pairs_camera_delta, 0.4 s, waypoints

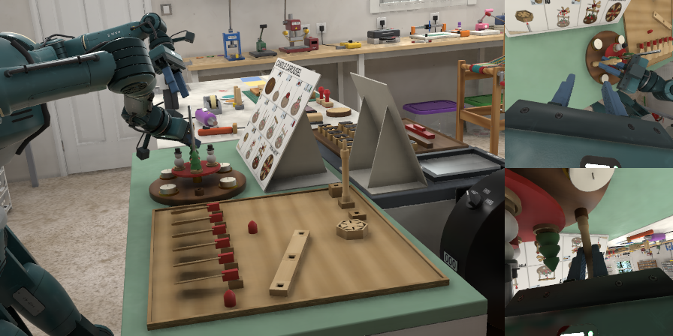R -154 -65 1458, 53 33 78, -79 -12 60, 13. L -199 -211 1540, 38 90 -21, -35 -7 -93, 48. Base. Camera 450, -8 -95 -29

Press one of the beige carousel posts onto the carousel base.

R: position x=+0 y=+1 z=+0 rotation rx=-0.3 ry=-0.1 rz=+0.5 grip=+17 | L: position x=+0 y=+0 z=+0 | base forward=+0 left=+0 turn_left=+0.0
